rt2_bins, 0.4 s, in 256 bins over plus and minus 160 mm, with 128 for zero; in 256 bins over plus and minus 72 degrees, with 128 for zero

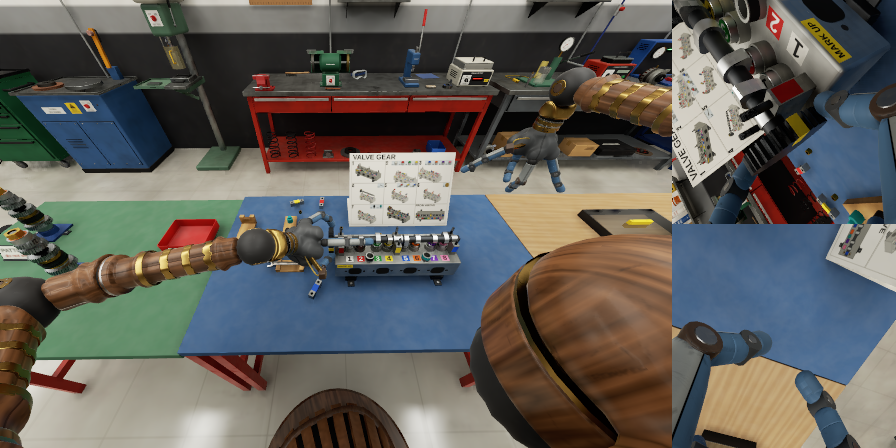R 501 -795 258, 0 0 -100, 74 -67 0, 39, tips 0 -29 179, 145 0 158, 0 29 178, -140 0 163. L 562 -180 144, 34 -73 -59, -68 24 -69, 80, tips 0 50 179, 145 0 158, 0 -49 179, -145 0 159. Base. Head -20 45. Camera 111 -32 699, 66 -24 -71, -35 -94 0

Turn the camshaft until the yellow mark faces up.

0 128 128 128 128 128 128 204 128 128 128 128 128 128 128 128 128 128 128 128 129 128 128 136 150 129 174 128 110 120 121 128 133 128 158 115 138 128 135 128 128 128 128 128
